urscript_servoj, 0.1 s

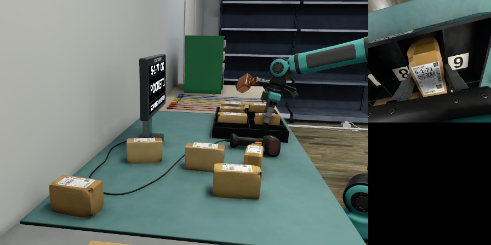R joints 6 -21 127 6 63 -29, 476 -24 886, 19 8 -98, -36 93 1, 63. Camera 143 1335 1219, 46 -85 -26, -88 -48 2
servoj([0.1104, -0.3590, 2.2083, 0.1124, 1.1079, -0.5142])
rq_move(109)

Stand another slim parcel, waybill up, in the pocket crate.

servoj([0.1098, -0.3607, 2.2107, 0.1126, 1.1036, -0.5140])
rq_move(97)
